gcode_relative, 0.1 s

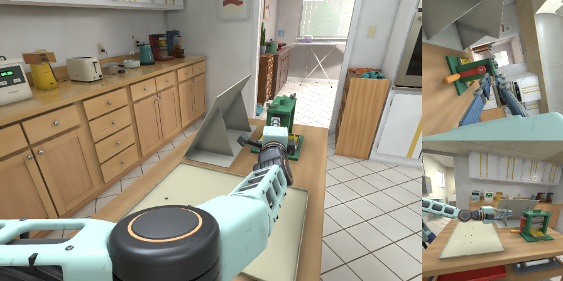R 784 -305 188, 98 19 -1, 1 2 100, 13. Base. Camera 67 -430 487, 81 39 -44, 43 -90 -3

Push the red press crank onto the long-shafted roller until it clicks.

G91 G1 X10.5 Y2.2 Z-9.9 A0.0 B0.0 C0.0 S0.3
